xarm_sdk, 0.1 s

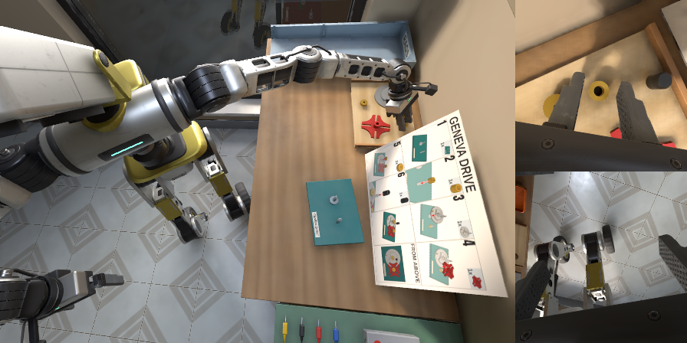R 344 -211 235, 0 0 -100, 0 -100 0, 110. L 235 808 34, 49 20 -84, 38 -92 0, 34. Base. Camera 497 197 824, -39 8 -92, 42 90 -10
right.set_servo_cartesian([343.7, -211.1, 234.7, -180.0, 0.0, 0.0])
right.set_gripper_position(850)
left.set_servo_cartesian([234.6, 807.6, 33.6, 179.8, -32.3, 22.7])
left.set_gripper_position(263)
base.move(0.0, 0.0, 0.0)

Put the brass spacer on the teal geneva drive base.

right.set_servo_cartesian([343.8, -211.1, 234.9, -180.0, 0.0, 0.0])
left.set_servo_cartesian([234.5, 807.5, 33.7, 179.8, -32.4, 22.7])
left.set_gripper_position(0)
